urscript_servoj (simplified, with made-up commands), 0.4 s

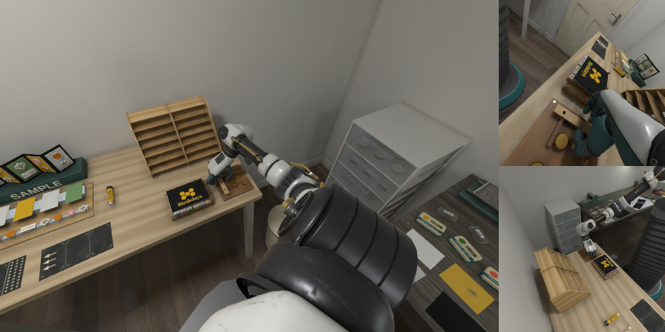R joints 18 40 71 74 -83 -76, 434 -432 27, 0 0 -100, 46 89 0, 19, tips 17 23 107, 17 71 108, 6 44 75, -10 40 66, -21 39 60. Torso joints 459. Base. Head -55 48. Camera 37 -70 710, 39 -54 -74, -82 -58 0
servoj([0.3092, 0.7037, 1.2339, 1.2856, -1.4540, -1.3331])
rq_move(204)
set_thumb([0.017, 0.023, 0.107])
set_index([0.017, 0.071, 0.108])
set_middle([0.006, 0.044, 0.075])
set_ring([-0.010, 0.040, 0.066])
set_little([-0.021, 0.039, 0.060])
set_torso([0.459])
set_base([0.000, 0.000, 0.0000])
set_head([-0.9555, 0.8358])

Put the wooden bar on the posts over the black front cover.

rq_move(201)
set_thumb([0.017, 0.022, 0.107])
set_index([0.017, 0.069, 0.108])
set_middle([0.006, 0.044, 0.074])
set_ring([-0.010, 0.040, 0.065])
set_base([0.000, 0.000, 0.0001])
